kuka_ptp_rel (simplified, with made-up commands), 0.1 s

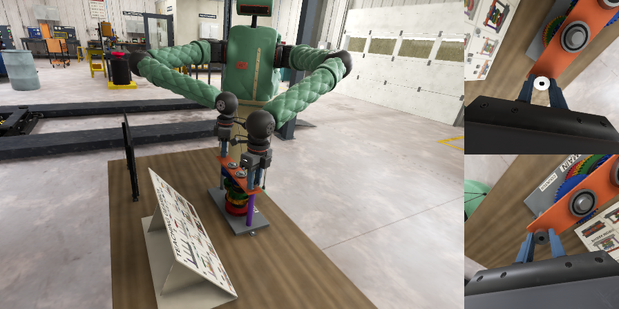R joints 86 28 -99 96 -95 80 -28, 788 -19 953, 0 0 -100, 99 12 0, 29. L joints 94 20 -115 62 -76 71 -85, 996 123 952, 0 0 -100, -83 56 0, 29. Torso joints 752. Base. Camera 1712 137 1395, -89 -12 -43, -16 99 6

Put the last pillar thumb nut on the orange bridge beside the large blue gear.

R: PTP_REL {A1 -0.36, A2 0.05, A3 0.47, A4 0.01, A5 -0.28, A6 0.30, A7 11.29}
R: GRIP(17.2)
L: PTP_REL {A1 -0.46, A2 0.04, A3 0.91, A4 -0.26, A5 -0.61, A6 0.65, A7 -11.16}
L: GRIP(16.5)
